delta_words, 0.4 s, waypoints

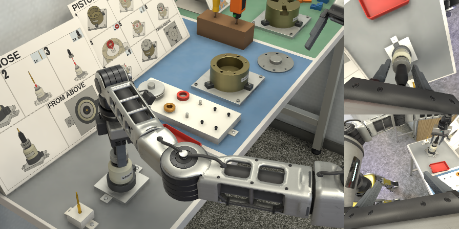R 346 618 945, -52 67 -53, -75 -6 66, 110. L -132 854 891, 0 100 0, 28 0 -96, 55. Camera 1815, 0 64 77, 100 1 0

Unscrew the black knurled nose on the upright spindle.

L left 1 up 1 cw 31 close 25
